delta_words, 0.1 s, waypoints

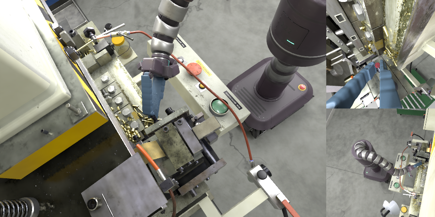R -155 703 252, -20 31 -93, 36 91 23, 15. Camera 1656, -15 92 36, 99 16 0

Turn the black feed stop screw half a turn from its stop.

R left 1 up 5 tipaway 3 tipright 4 close 14
